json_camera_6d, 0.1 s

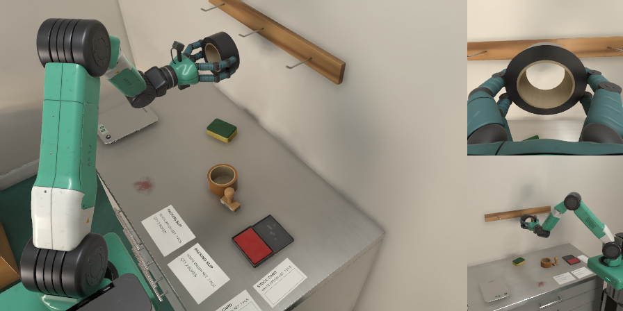R -43 -277 1113, 80 -44 41, 60 57 -56, 103, tips 19 -59 147, 18 60 147, -18 57 147, -18 -56 147. Camera 1002, -5 -68 -73
{"arm": {"position": [-0.043, -0.277, 1.113], "rotation": [-0.010, -0.695, -0.719, 0.600, 0.571, -0.560], "gripper": 0.103, "thumb": [0.019, -0.059, 0.147], "index": [0.018, 0.060, 0.147], "middle": [-0.018, 0.057, 0.147], "ring": [-0.018, -0.056, 0.147]}}

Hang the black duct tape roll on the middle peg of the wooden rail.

{"arm": {"position": [-0.035, -0.291, 1.105], "rotation": [-0.028, -0.690, -0.723, 0.584, 0.575, -0.572], "gripper": 0.088, "thumb": [0.018, -0.028, 0.146], "index": [0.020, 0.011, 0.142], "middle": [-0.016, 0.010, 0.141], "ring": [-0.016, -0.011, 0.141]}}
